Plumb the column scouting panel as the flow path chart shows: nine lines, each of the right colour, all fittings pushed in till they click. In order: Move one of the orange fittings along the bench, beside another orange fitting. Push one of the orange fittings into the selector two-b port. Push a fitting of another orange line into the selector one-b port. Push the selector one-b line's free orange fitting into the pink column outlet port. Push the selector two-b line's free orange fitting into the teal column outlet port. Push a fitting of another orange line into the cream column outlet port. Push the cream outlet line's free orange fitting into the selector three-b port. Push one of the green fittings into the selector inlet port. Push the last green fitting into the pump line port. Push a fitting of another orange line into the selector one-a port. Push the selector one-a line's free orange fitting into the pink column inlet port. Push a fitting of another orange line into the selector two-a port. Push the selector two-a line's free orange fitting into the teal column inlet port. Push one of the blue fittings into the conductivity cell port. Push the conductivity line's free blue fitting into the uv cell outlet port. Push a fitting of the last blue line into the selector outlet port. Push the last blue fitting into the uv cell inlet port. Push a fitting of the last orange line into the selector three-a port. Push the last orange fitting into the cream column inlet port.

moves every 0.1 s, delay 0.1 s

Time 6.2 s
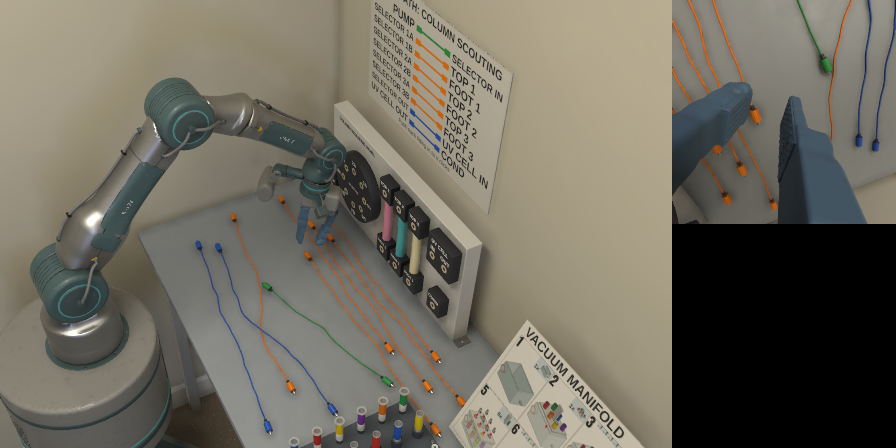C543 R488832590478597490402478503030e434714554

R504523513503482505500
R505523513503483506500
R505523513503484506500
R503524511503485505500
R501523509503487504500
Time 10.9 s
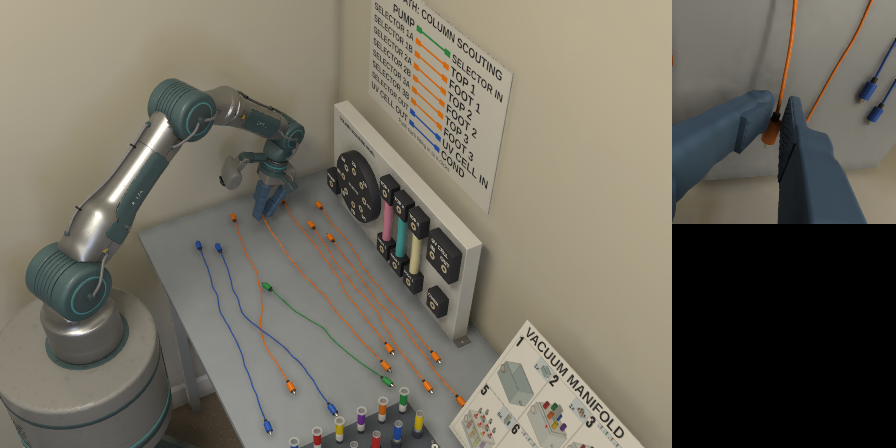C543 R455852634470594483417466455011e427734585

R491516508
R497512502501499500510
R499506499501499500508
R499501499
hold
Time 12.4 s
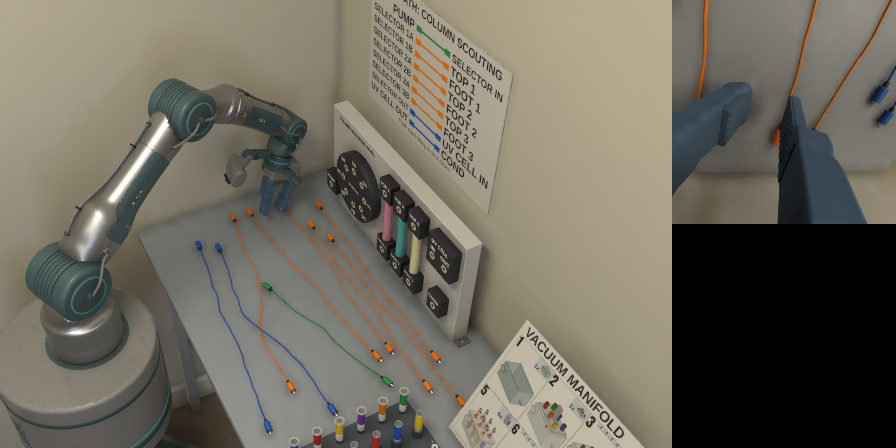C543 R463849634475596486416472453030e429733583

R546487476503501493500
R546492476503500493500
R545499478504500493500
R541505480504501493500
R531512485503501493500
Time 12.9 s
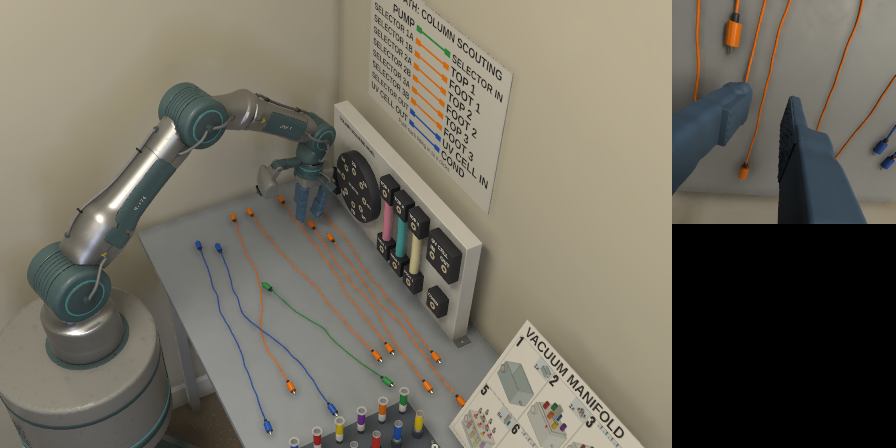C543 R490845621488599494413487452030e438730571

R521516490502500494500
R511515495
R504511498
R500505500
R499501500
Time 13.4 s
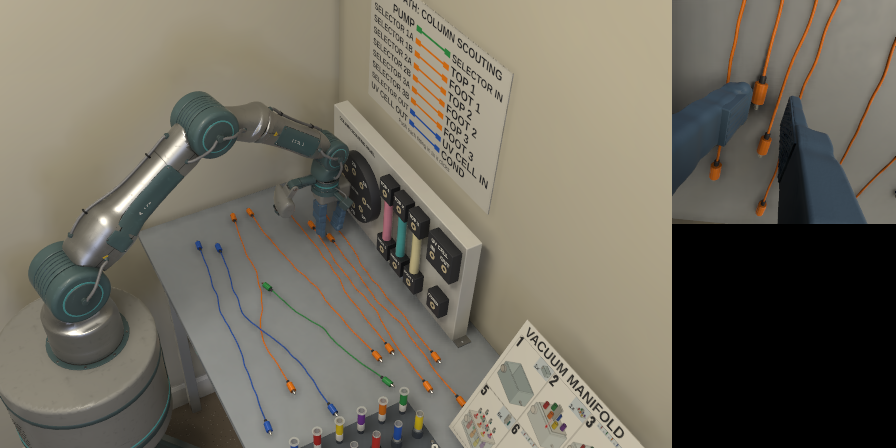C543 R499852617494600497412493452030e441733571

hold
hold
R498504497502500498509
R497509494503499496500
R497511493502499496500
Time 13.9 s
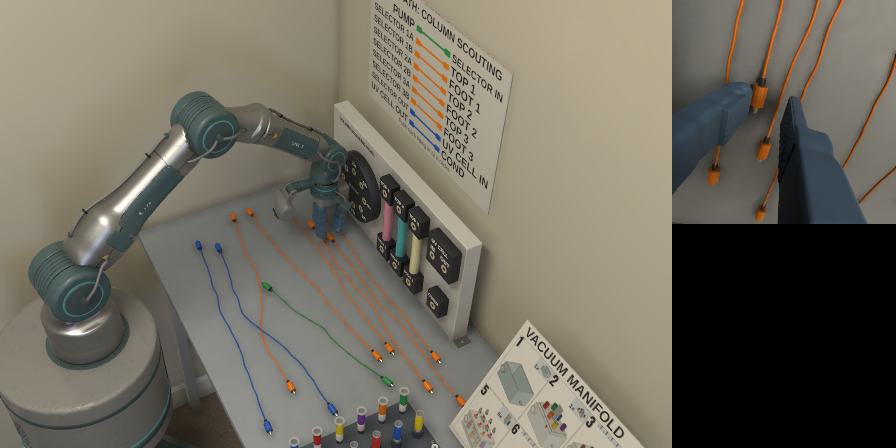C543 R498854616496600498412496452036e441733571

R499510496502499496500
R500510499
R501509500
R501507500
R500504499500500500496
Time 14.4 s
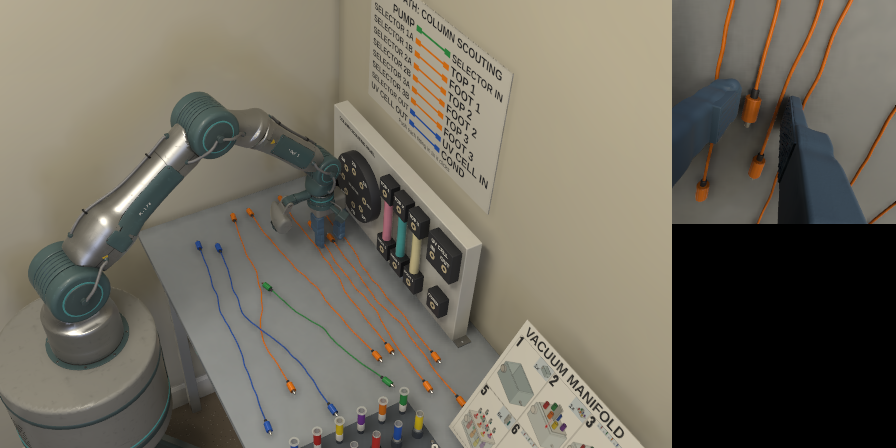C543 R499860615500600500413500451039e442733571

R495501496
R492501493500500500492
R488501491499500502500
R486501489498500503494
R486502488497500504500
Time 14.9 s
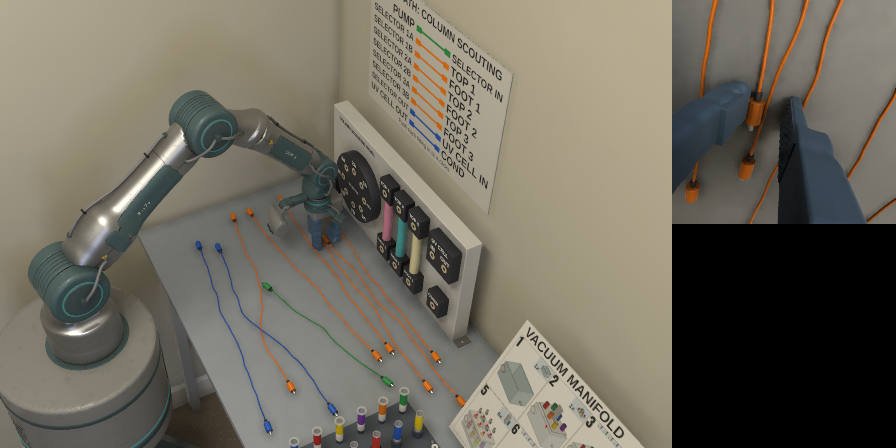C543 R496860613500600500413500451027e441732570

R485501488497500505494
R484502487496500507500
R485502488495501508497
R489503491493501512500
R494503495492500515500
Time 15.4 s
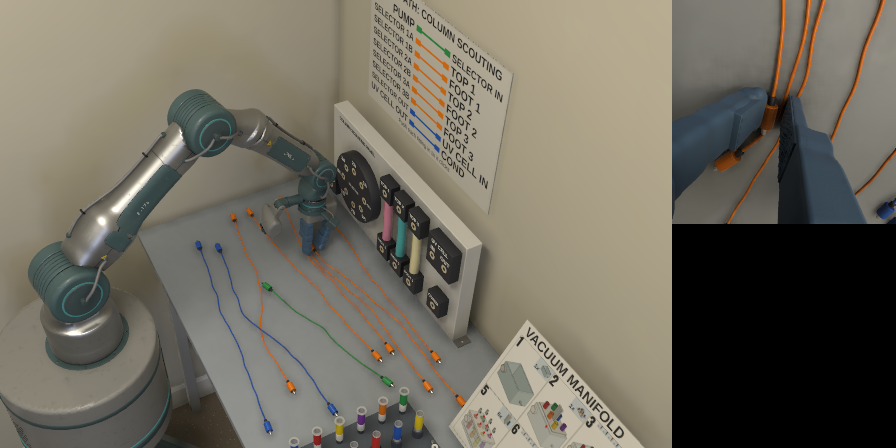C543 R489859608490599494413488452017e440731569

R497504497494500511500
R497504497
hold
hold
hold
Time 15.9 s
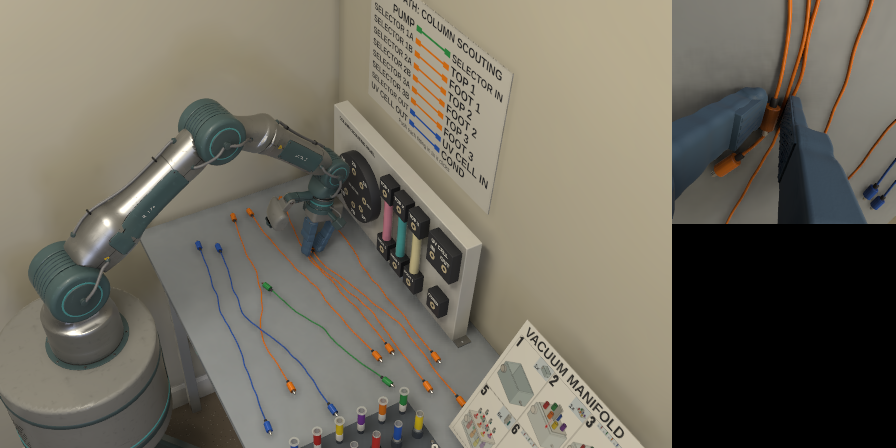C543 R489860608478597488415475453017e444737571

hold
R500503493
R502503489499500501500
R502503490497503504500
R501504494496507507496
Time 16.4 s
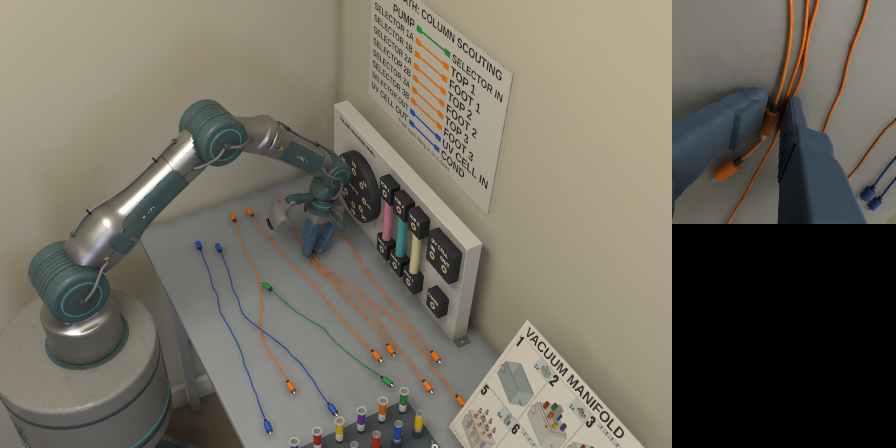C543 R490860606475596487415472455017e446739570

R500504497
R500504498499502502500
hold
R499503498499500500496
hold
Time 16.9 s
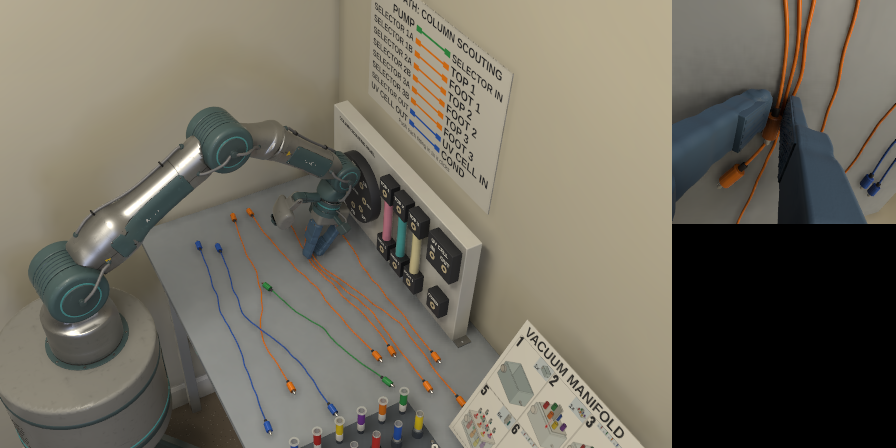C543 R490860606469594486415466460011e448742571

R499504498500500499500
hold
hold
R500500497500500500496
R499496497
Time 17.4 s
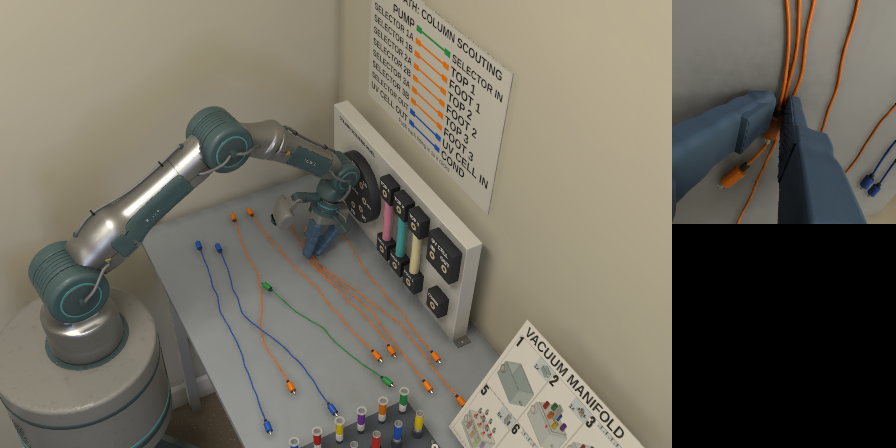C543 R490860605470594486415467459010e448742570

R495494497500500500504
R492493497
R490496497499500500500
R491500497
R494504497
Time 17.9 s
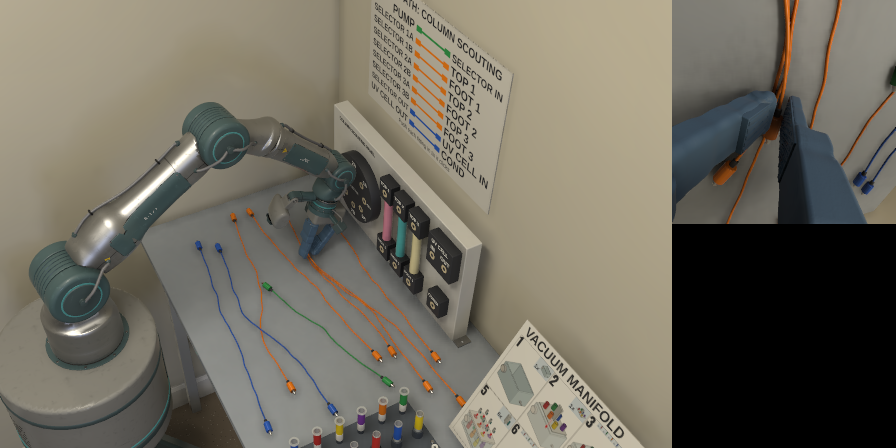C543 R487858604470594486415466460009e446739570

R497505498500500500510
R499503499500500500507
R499501500500501500500
R499501498500504500500
R498500496500507500497
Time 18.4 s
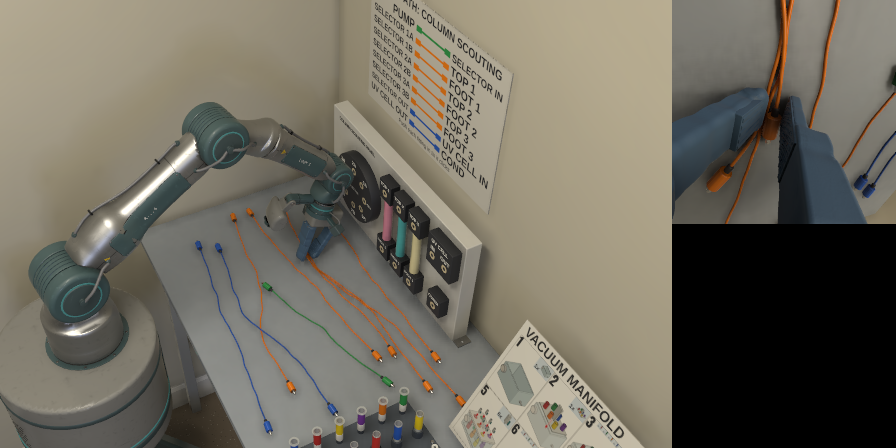C543 R486860604469594486414466462016e446739570

R498502495500505500500
R499502497
R499502499
R499502499500500501496
hold
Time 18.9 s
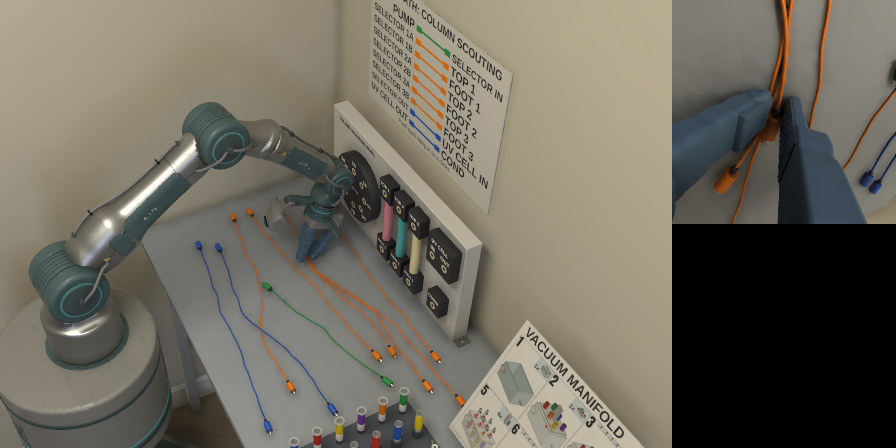C543 R486860603469594488412466466012e447738569

hold
hold
R498502499500500499497
R498502499500500499497
R498502499500500500497
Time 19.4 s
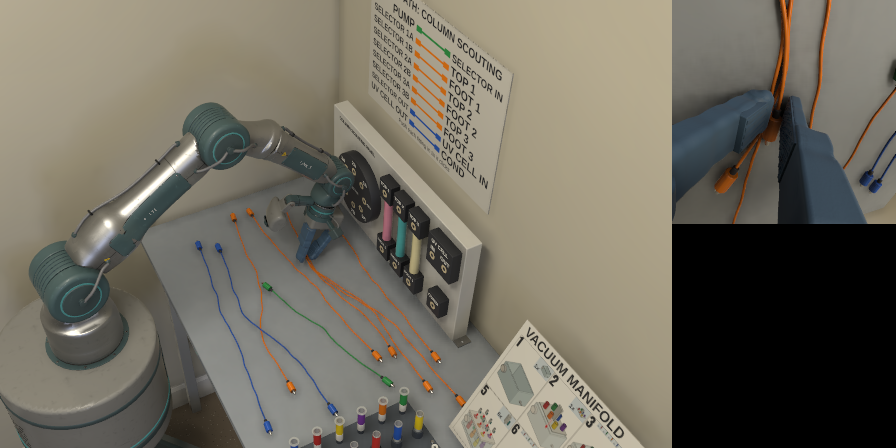C543 R486860603469594488412467466012e447738569

hold
hold
R499497499500500500494
R499492499500500500494
R500488500500502499494
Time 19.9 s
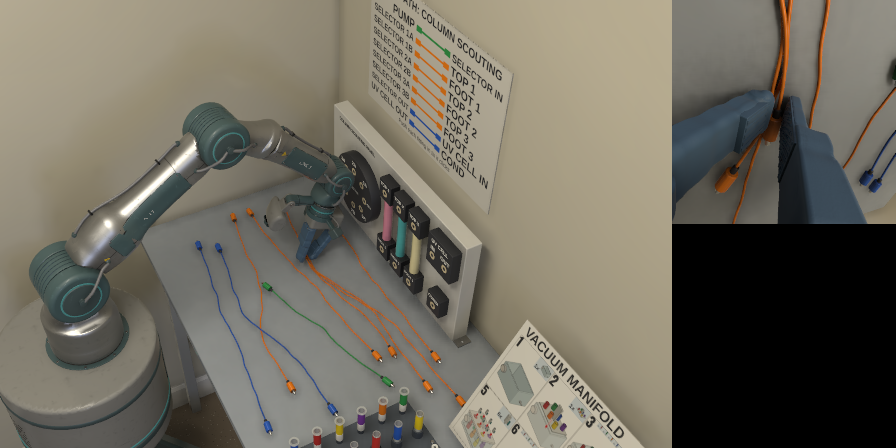C543 R486859603468594488412466466011e446737569

R501486502499505497500
R503487504498510495500
R504488504498514494500
R504489505498516493500
R505490505498517493500
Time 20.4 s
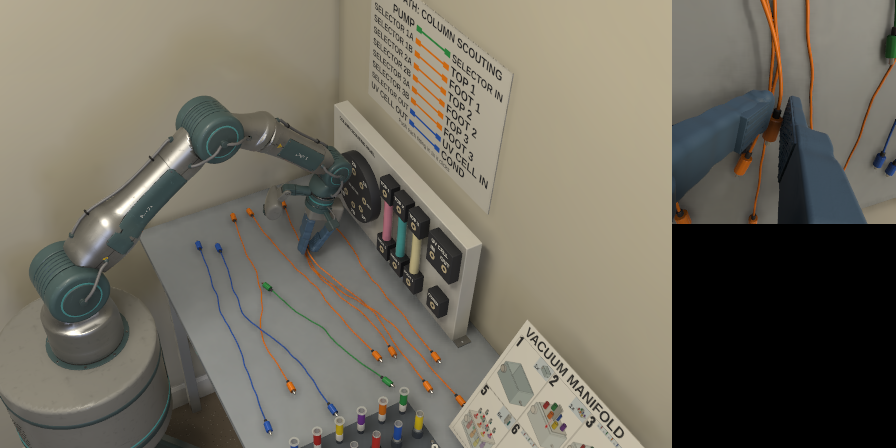C543 R488853605475596491405474486011e443732567

R505490506499517493500
R505490506499517493500
R504490506499517493500
R504491507500517493500
R504490508500517494500
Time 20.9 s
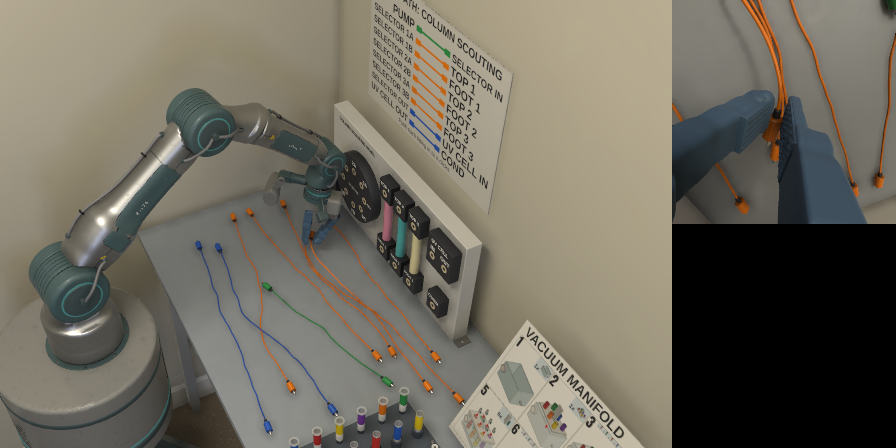C543 R490849608485599495403486518011e439727566

R504491507500517494500
R505491507501517494500
R504490507501517494500
R505490507501517494500
R505491507502517494500
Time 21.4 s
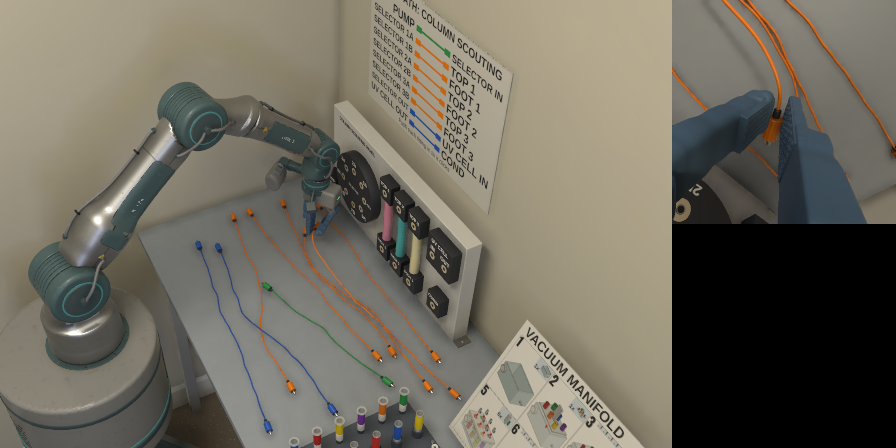C543 R493845612493600499411495545011e437724566

R505492508503518494500
R506493508503518494500
R507493508503517495500
R508494507503517495500
R508495507503517495500
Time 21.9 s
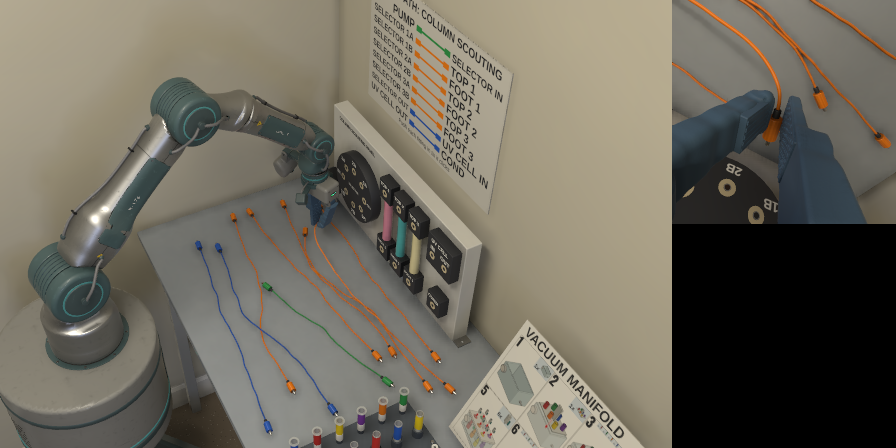C543 R497841616504600504430500571011e434722566

R508496507504517495500
R510497507504515496500
R510498506503513497500
R511498506502508498500
R512498507501503498500
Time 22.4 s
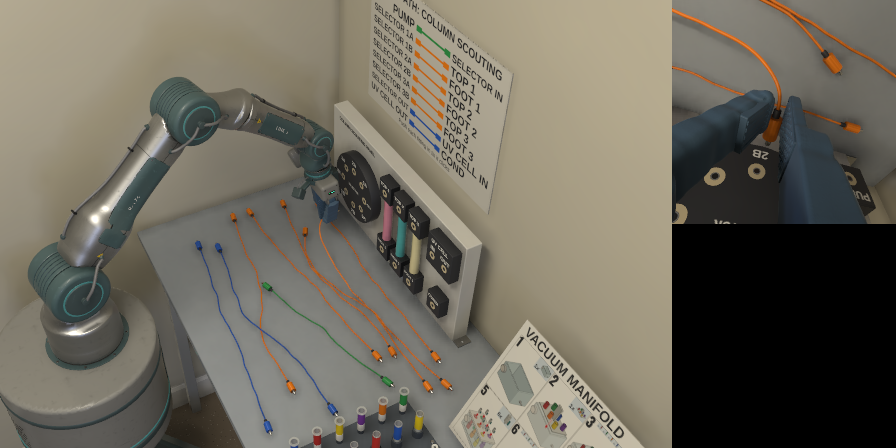C543 R503840621512599507453500588011e434722567

R512498506
R509499505
R505499502
hold
hold
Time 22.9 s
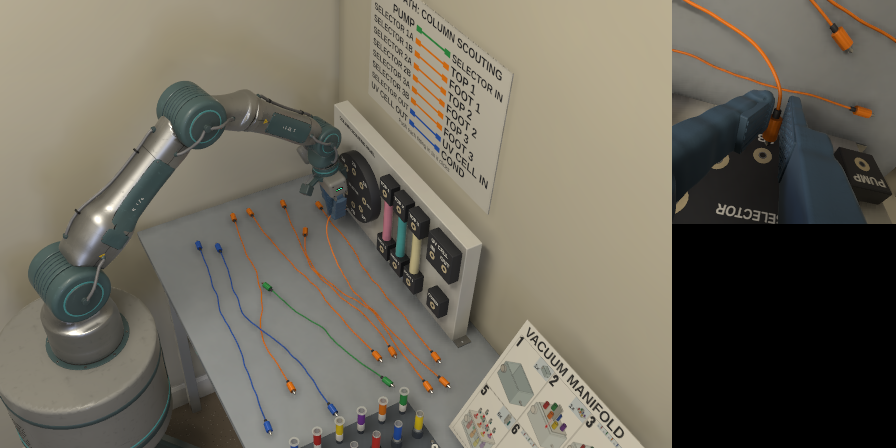C543 R507840623513599507453500589011e436725568

R499498499
R500498500
R503498501500501500500
R506498503500501501500
R507498503
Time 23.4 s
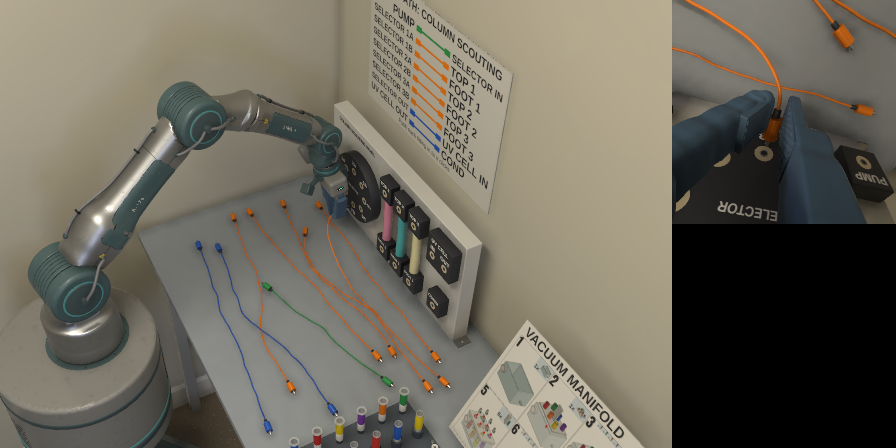C543 R508840623513599507454500589011e436725568

R506499503
R503498502
R502499501
R502498501
R503498501
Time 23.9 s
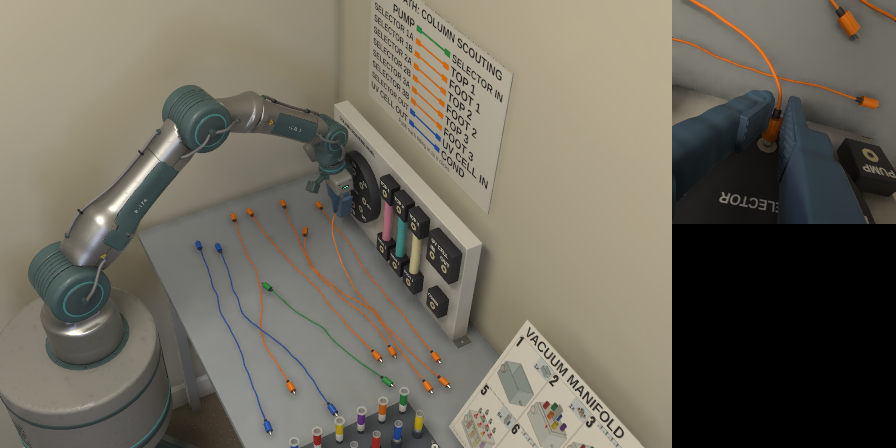C543 R511840625513599507454500589011e438728569

R503498501
hold
R501498500
R499499500500500499510
R499499499500500499508
hold
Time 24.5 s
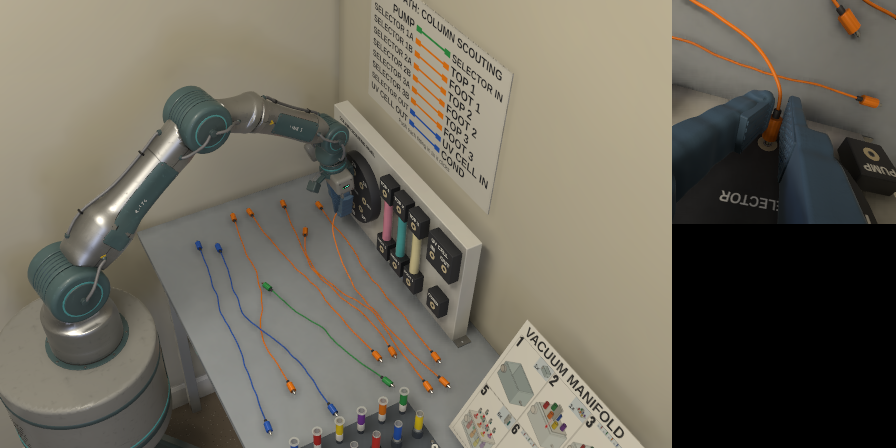C543 R511840625513599507454500589011e438729569

hold
R499499499501500499500
R499501500504498494500
R499503501507496488500
R498503499508496485500
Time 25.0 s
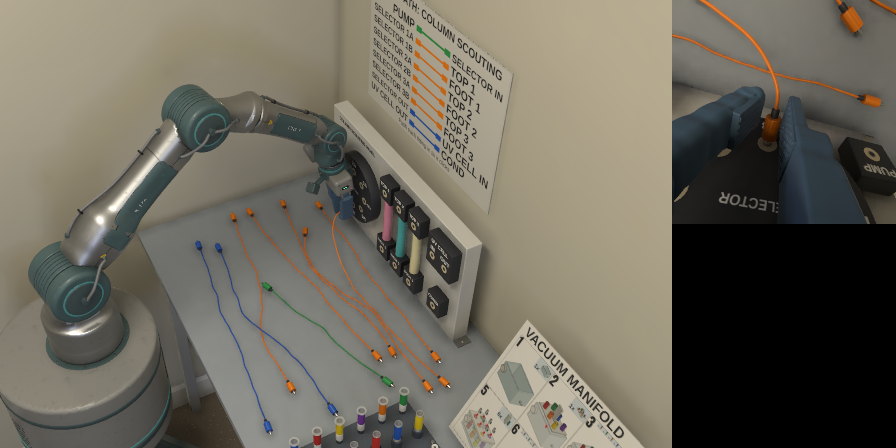C543 R511841625516598509453500588019e437727569

R499503498508496486500
R500501499505497491500
R500500499
hold
hold
